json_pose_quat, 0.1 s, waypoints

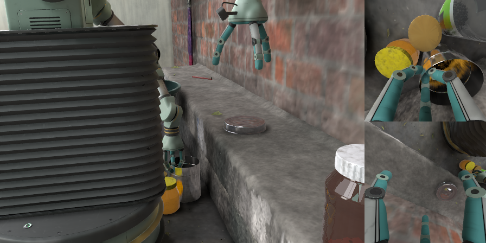R 499 -166 639, 0 0 -100, 0 100 0, 142, tips 0 -82 147, 71 41 147, -71 41 147. L 350 300 157, 0 -1 -100, 3 100 -1, 2, tips 0 7 147, 10 -7 147, -7 -4 146. Camera 204 -1018 742, 14 95 -28, 99 -15 -4
{"right": {"position": [0.499, -0.166, 0.639], "rotation": [0.001, 0.000, -1.000, 0.000], "gripper": 0.142, "thumb": [0.000, -0.082, 0.147], "index": [0.071, 0.041, 0.147], "middle": [-0.071, 0.041, 0.147]}, "left": {"position": [0.350, 0.300, 0.157], "rotation": [0.001, 0.016, 1.000, -0.003], "gripper": 0.002, "thumb": [0.000, 0.007, 0.147], "index": [0.010, -0.007, 0.147], "middle": [-0.007, -0.004, 0.146]}}

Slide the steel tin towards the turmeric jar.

{"right": {"position": [0.500, -0.165, 0.640]}, "left": {"position": [0.350, 0.299, 0.158], "rotation": [-0.001, 0.016, 1.000, 0.003], "gripper": 0.007, "thumb": [0.000, 0.010, 0.146], "index": [0.011, -0.008, 0.147], "middle": [-0.010, -0.006, 0.145]}}
